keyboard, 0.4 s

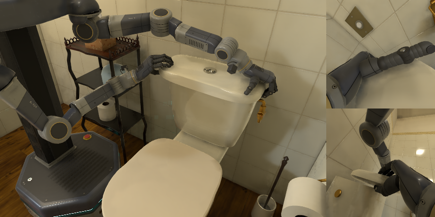R 20 416 902, 95 22 20, 24 -96 -12, 34, tips 16 24 124, 22 71 126, 4 75 125, -13 76 122, -28 74 109. L 379 467 726, 27 96 -11, -89 29 35, 19, tips 122 -1 31, 19 -34 103, 5 -37 103, -10 -37 104, -28 -85 109. Camera 736, 0 58 82, 100 0 0

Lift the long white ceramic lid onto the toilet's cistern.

R> a9 r4 x14 index 0 1 0 L> d1 f1
